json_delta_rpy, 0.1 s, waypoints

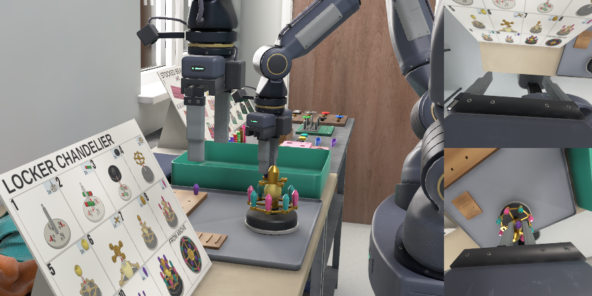R 406 -185 131, 0 0 -100, -38 -92 0, 18. L 400 280 281, 0 0 -100, 0 -100 0, 110. Base. Camera 167 1071 461, 26 -94 -22, -96 -27 2

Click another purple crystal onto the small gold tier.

{"right": {"position": {"x": 2.9, "y": 2.8, "z": 19.3}, "rotation": {"roll": 0.2, "pitch": 0.3, "yaw": 0.0}}, "left": {"position": {"x": 0.3, "y": 0.6, "z": -0.2}, "rotation": {"roll": 0.0, "pitch": -0.1, "yaw": 0.0}}, "base": {"forward": -0.1, "left": -0.1, "turn_left": 0.0}}
